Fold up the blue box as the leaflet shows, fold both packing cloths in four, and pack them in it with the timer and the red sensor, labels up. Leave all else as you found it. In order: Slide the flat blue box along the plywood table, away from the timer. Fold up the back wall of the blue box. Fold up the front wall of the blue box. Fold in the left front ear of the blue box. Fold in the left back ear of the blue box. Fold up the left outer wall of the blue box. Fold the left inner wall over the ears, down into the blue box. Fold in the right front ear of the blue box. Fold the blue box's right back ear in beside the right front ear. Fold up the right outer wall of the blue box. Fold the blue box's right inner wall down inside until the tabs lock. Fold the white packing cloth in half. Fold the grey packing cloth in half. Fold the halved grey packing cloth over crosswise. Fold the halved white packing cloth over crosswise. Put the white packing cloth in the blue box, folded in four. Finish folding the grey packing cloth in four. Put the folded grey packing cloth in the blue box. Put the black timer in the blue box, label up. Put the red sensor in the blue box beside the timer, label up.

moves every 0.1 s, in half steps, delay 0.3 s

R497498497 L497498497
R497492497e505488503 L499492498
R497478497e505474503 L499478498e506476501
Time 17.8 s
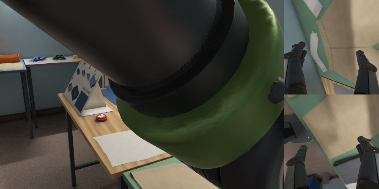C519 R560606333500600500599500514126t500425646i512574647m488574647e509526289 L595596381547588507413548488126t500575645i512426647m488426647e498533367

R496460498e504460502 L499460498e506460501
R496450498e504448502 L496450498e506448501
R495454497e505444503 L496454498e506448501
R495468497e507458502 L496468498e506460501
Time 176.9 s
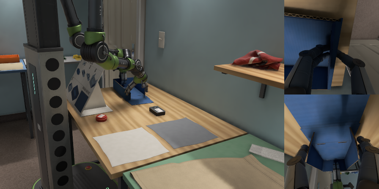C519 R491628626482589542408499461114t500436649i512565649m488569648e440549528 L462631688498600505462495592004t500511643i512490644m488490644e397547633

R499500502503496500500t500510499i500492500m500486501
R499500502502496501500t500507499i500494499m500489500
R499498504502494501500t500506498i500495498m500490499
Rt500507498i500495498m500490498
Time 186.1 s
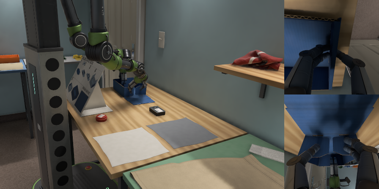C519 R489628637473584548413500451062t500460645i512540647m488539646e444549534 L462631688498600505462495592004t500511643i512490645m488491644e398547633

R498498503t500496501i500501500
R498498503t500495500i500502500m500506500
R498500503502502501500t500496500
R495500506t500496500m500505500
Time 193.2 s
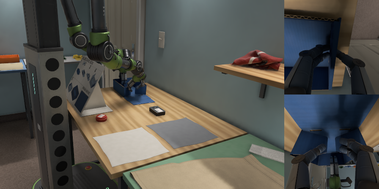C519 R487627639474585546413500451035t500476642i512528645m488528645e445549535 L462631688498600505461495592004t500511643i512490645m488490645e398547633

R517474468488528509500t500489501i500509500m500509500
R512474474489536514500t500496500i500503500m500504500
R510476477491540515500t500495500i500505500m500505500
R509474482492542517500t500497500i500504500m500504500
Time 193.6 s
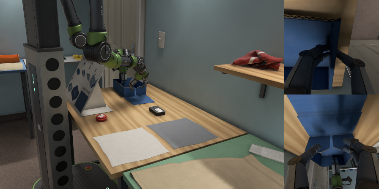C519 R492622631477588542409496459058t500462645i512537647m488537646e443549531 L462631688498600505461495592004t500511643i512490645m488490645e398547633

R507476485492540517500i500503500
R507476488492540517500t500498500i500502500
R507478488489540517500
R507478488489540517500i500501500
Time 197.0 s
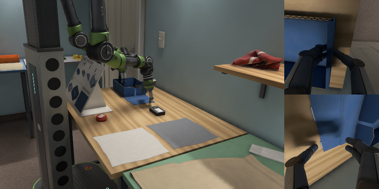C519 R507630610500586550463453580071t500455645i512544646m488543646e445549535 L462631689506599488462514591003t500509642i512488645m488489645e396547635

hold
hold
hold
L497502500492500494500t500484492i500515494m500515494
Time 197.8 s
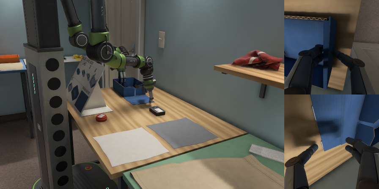C519 R507630610500586550463453580071t500455645i512544646m488543646e445549535 L461632690511596476463526589003t500508642i512488645m488488645e396547637

L496504505476500489500
L495502504483500492500t500486493i500517492m500517492
L496502502
hold
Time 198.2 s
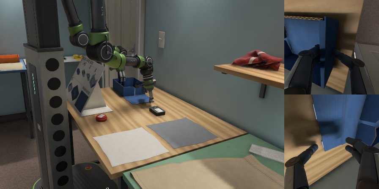C519 R507630610500586550463453580071t500455645i512544646m488543646e445549535 L461632691517592465465539585003t500508641i512487646m488487646e398546641

L498502499498500499500
hold
hold
hold
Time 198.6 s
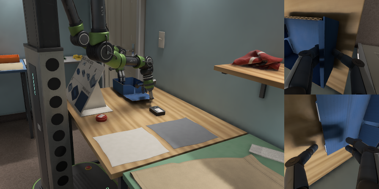C519 R507630610500586550463453580071t500455645i512544646m488543646e445549535 L461632691518590461465543583003t500508641i512487646m488487646e398545642

R496500505 L498502499497500498500t500487494m500518492
R491502508 L497502500492500497500
R487504513 L497502500491500495500
R486504515 L496502502491500495500
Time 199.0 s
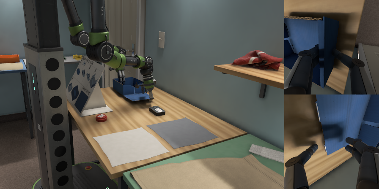C519 R507630611500586550463453580071t500455645i512544646m488543646e445549535 L461632691519590460466544583003t500508641i512487646m488487646e398545642

R487502517 L497502500492500497500
R486500522
R485498523 Lt500488495i500518492
R485498526
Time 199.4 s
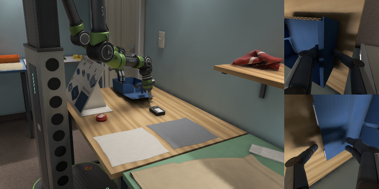C519 R505631613500587550463453580071t500455645i512544646m488543646e446549536 L461632692521587456467549581003t500508641i512487646m488487646e398545644

R485498526
R486498525
R489498517
hold
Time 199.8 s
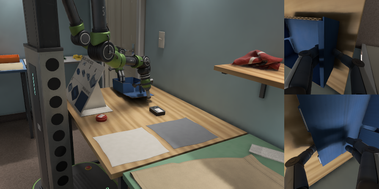C519 R503631617500587550463453580071t500455645i512544646m488543646e447549538 L461632692521587455467550580003t500508642i512487646m488488646e398545644

hold
Lt500488495i500518491m500518491
hold
hold
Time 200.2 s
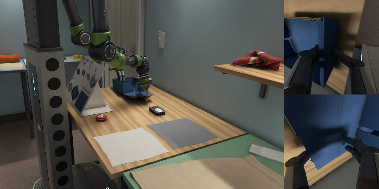C519 R502631620500586550463453580071t500455645i512544646m488543646e447549538 L461632692521587455467550580003t500508642i512487646m488488646e398545644

L499502494512500507500
L500500493524500511500
L503500490533500516500
L501500488535500517500
L503502490535500517500
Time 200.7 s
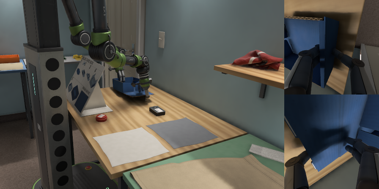C519 R502631620500586550463453580071t500455645i512544646m488543646e447549538 L461632692519590460466544583003t500508642i512488646m488488646e398545642

L503502490537500518500
L501502488538500516500
L501502488538500516500
L503504490538500516500
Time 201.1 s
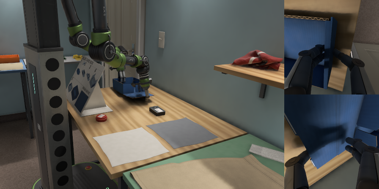C519 R502631620500586550463453580071t500455645i512544646m488543646e447549538 L461631691508598482462519590003t500510643i512489645m488489645e397546637

L503504490533500516500t500489495i500511495m500511495
L502502491524500511500t500495498i500503499m500503499
Rt500499500 L499500494t500500499i500498501m500498501
Lt500500499i500497501m500497501
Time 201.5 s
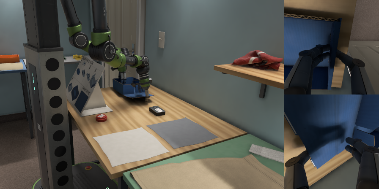C519 R502631620500586550463453580072t500455645i512544646m488543646e447549538 L461631690500600501461499592004t500511644i512490644m488491644e397547634

L500500497t500501499i500496500m500496500
Lt500502500i500495500m500495500
Lt500506501i500493501m500493501
Lt500508502i500494502m500494502
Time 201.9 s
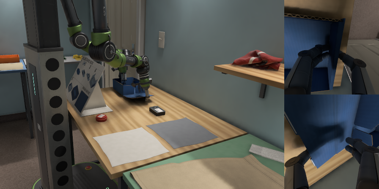C519 R502631620500586550463453580072t500454645i512544646m488543646e447549538 L462632690497600506461493592009t500514643i512487645m488488645e398547633

L498498499m500495502
Rt500501500 Li500497501
hold
Lm500499500
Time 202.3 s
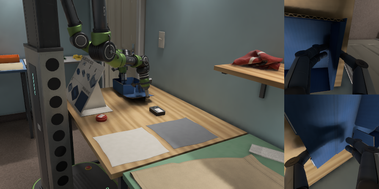C519 R502631620500586550463453580073t500454645i512544646m488543646e447549538 L462632690497600506461493592023t500521645i512481646m488481646e398547633

hold
L497480500
L498444503
L498422503
L497424500497496498500
L502442491493488492500t500499500i500501500m500501500
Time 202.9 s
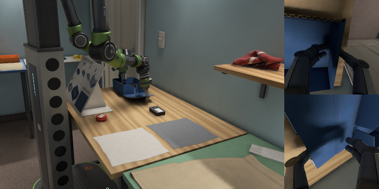C519 R502631620500586550463453580072t500455645i512544646m488543646e447549538 L462628690497600507461493592026t500522645i512479646m488479647e396547633

L511458479490476487500t500495499i500504499m500504499
L521470466485468483500t500499500i500501500m500501500
L528478454483464482500t500494498i500505499m500505499
L531486450482464484500t500499500i500500501m500501500
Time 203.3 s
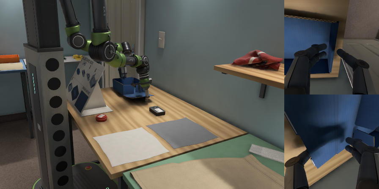C519 R502631620500586550463453580072t500455645i512544646m488543646e447549538 L462617689501600504456497590023t500521645i512480646m488480646e394548631

L528492454483462487500t500495499i500504499m500504499
L526500460480462493500t500501501i500500501m500500501
L524508465480460500500t500496499i500504499m500504499
L524514468479460504500t500501500i500500501m500500501
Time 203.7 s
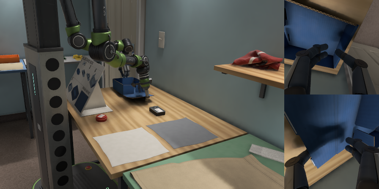C519 R502631620500586550463453580072t500455645i512544646m488543646e447549538 L467615681511599495438510578017t500517644i512483646m488483646e395547632

L522520471480460507500t500496499i500504499m500504499
L519524475480460507500t500502501i500500501m500499500
L517528478480460507500t500496499i500504499m500504499
L511530483480462507500t500502501i500499500m500500501
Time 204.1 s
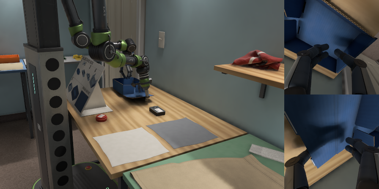C519 R502631620500586550463453580072t500455645i512544646m488543646e447549538 L472617675512598486420518557012t500515644i512486646m488486646e402546635

L505532491477464507500t500497499i500503499m500503499
L495536494473466509500t500501501i500500501m500499500
L485540493470468510500t500497499i500503499m500502499
L472546494469470511500t500502501i500498500m500498501
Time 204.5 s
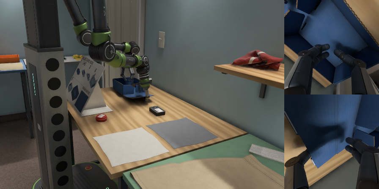C519 R502631620500586550463453580072t500455645i512544646m488543646e447549538 L474622672512597478410520538011t500514644i512487646m488487646e409543639

L465550493467472513500t500502501i500498500
L465546493473476509500i500497501
L475534496t500501501
L487522497493494502500
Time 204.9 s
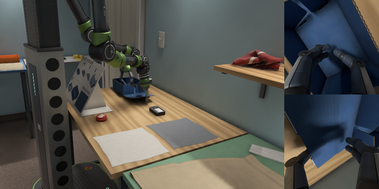C519 R502631620500586550463453580072t500455645i512544646m488543646e447549538 L471630671511592462403519517011t500515645i512487646m488486646e415539647

L497516498
L498516499
L498516499
L498514499
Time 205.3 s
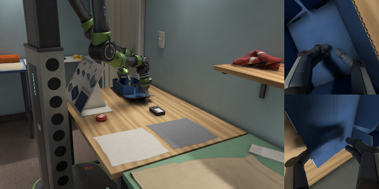C519 R502631620500586550463453580072t500455645i512544646m488543646e447549538 L468635670512589456402517509012t500515645i512485646m488486646e419535651

Lt500502501
hold
Lm500500501
Lt500503502
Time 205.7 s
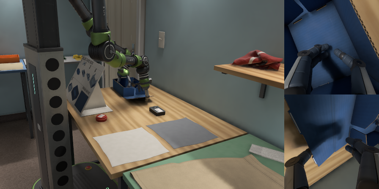C519 R502631619500586550463453580072t500455645i512544646m488543646e447549539 L468636670511589456402517509012t500514644i512485646m488485646e421533653

hold
R499496502 Lt500504502
R499480504 L497512498
R498462509 L495512496
R499450512
R496446515t500501501 Lt500505502
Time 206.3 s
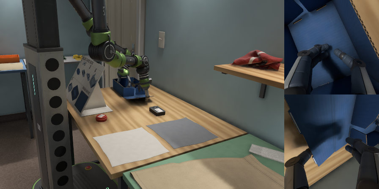C519 R502630619500586550463453580072t500455645i512544646m488543646e447549538 L468636670511589456402517509012t500514645i512485646m488486646e421533653

R494446518 Lt500505503
R490446523i500499500m500499500
R488446526t500505499i500496500m500496500 Lt500506503m500499501
R486448527t500509499i500493500m500493500 Lm500500501
